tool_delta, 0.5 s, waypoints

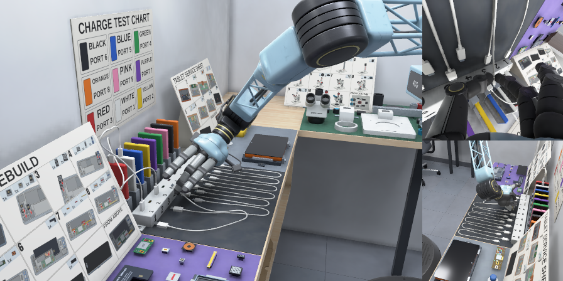R -78 516 986, -60 62 -50, 0 -63 -78, 0, tips 0 -10 173, 30 97 175, 0 13 176, -30 94 176. Base. Camera 574, 0 36 93, 100 -1 0

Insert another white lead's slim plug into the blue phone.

R498510490500500500500t500518491i500497501m500467481r500501499 B500500500
